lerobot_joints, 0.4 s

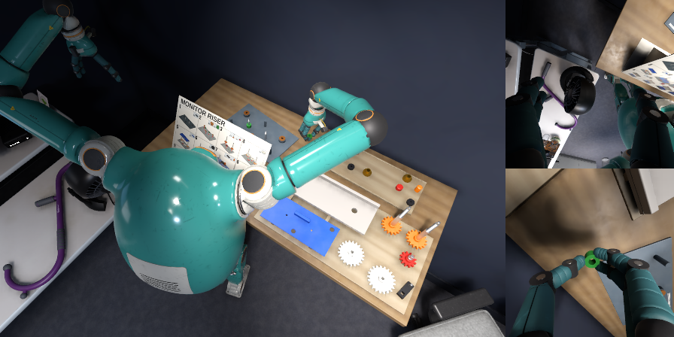R joints 116 81 -117 102 -73 64 85, 466 -348 932, 1 1 -100, -64 77 0, 11, tips 0 -14 144, 12 13 145, -12 15 146. L joints 148 104 -102 104 -61 115 -58, 332 410 1217, -1 -1 -100, 0 -100 1, 126, tips 0 75 145, 12 -74 147, -12 -74 147. Torso joints 465. Base. Camera -321 -329 1876, 51 16 -84, 24 -97 -3
{"right_j1.pos": 116.2, "right_j2.pos": 81.4, "right_j3.pos": -117.1, "right_j4.pos": 102.2, "right_j5.pos": -72.5, "right_j6.pos": 63.7, "right_j7.pos": 85.2, "right_grip.pos": 9, "right_thumb_x.pos": 0.0, "right_thumb_y.pos": -14.1, "right_thumb_z.pos": 144.4, "right_index_x.pos": 11.5, "right_index_y.pos": 13.1, "right_index_z.pos": 145.2, "right_middle_x.pos": -11.5, "right_middle_y.pos": 14.5, "right_middle_z.pos": 146.0, "left_j1.pos": 148.5, "left_j2.pos": 104.3, "left_j3.pos": -101.8, "left_j4.pos": 103.7, "left_j5.pos": -60.9, "left_j6.pos": 115.0, "left_j7.pos": -58.1, "left_grip.pos": 100, "left_thumb_x.pos": 0.0, "left_thumb_y.pos": 75.1, "left_thumb_z.pos": 145.4, "left_index_x.pos": 11.5, "left_index_y.pos": -74.0, "left_index_z.pos": 146.6, "left_middle_x.pos": -11.5, "left_middle_y.pos": -74.0, "left_middle_z.pos": 146.6, "t1.pos": 465.3, "forward.pos": 0.0, "left.pos": 0.0, "turn_left.pos": 0.0}

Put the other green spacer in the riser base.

{"right_j1.pos": 118.2, "right_j2.pos": 69.9, "right_j3.pos": -113.9, "right_j4.pos": 104.3, "right_j5.pos": -71.4, "right_j6.pos": 63.2, "right_j7.pos": 89.2, "right_grip.pos": 0, "right_thumb_x.pos": 0.0, "right_thumb_y.pos": -9.1, "right_thumb_z.pos": 142.5, "right_index_x.pos": 11.5, "right_index_y.pos": 10.5, "right_index_z.pos": 144.4, "right_middle_x.pos": -11.5, "right_middle_y.pos": 9.6, "right_middle_z.pos": 144.2, "left_j1.pos": 148.5, "left_j2.pos": 104.4, "left_j3.pos": -101.8, "left_j4.pos": 103.7, "left_j5.pos": -60.9, "left_j6.pos": 115.1, "left_j7.pos": -58.1, "left_grip.pos": 100, "left_thumb_x.pos": 0.0, "left_thumb_y.pos": 75.1, "left_thumb_z.pos": 145.4, "left_index_x.pos": 11.5, "left_index_y.pos": -74.0, "left_index_z.pos": 146.6, "left_middle_x.pos": -11.5, "left_middle_y.pos": -74.0, "left_middle_z.pos": 146.6, "t1.pos": 465.0, "forward.pos": -0.2, "left.pos": -0.1, "turn_left.pos": 0.0}
